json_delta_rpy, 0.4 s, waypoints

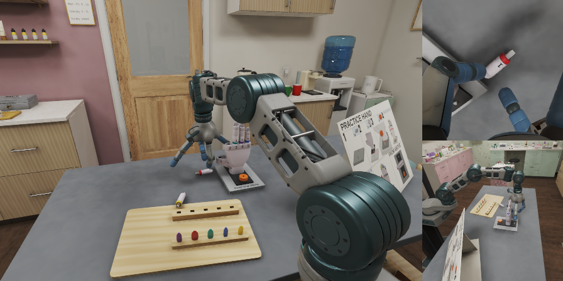R 729 119 920, 1 -6 -100, 100 5 0, 32, tips 0 -25 157, 123 0 138, 0 26 157, -124 0 138. Base. Camera 35 297 1322, 88 -25 -41, -27 -96 0

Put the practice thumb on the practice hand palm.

{"arm": {"position": {"x": 0.0, "y": -0.2, "z": -43.1}, "rotation": {"roll": -0.2, "pitch": 0.0, "yaw": -0.1}, "thumb": {"thumb_x": 0.0, "thumb_y": 0.5, "thumb_z": 0.0}, "index": {"index_x": -0.6, "index_y": 0.0, "index_z": 0.4}, "middle": {"middle_x": 0.0, "middle_y": 0.1, "middle_z": 0.0}, "ring": {"ring_x": 0.6, "ring_y": 0.0, "ring_z": -0.2}}}
